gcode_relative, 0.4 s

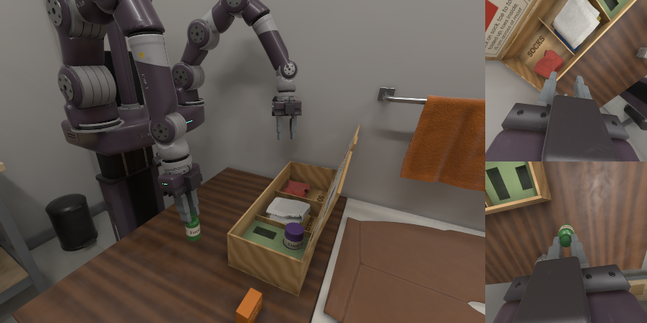R 365 -184 172, 15 0 -99, 2 -100 0, 21. L 460 238 274, 13 -17 -98, -82 -57 -1, 37. Base. Camera 723 -531 532, -46 79 -41, 87 50 -1

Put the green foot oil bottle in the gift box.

T1 G91 G1 X42.6 Y15.9 Z30.7 A0.0 B0.0 C0.0 S16.0
T2 G91 G1 X0.3 Y-0.1 Z-0.1
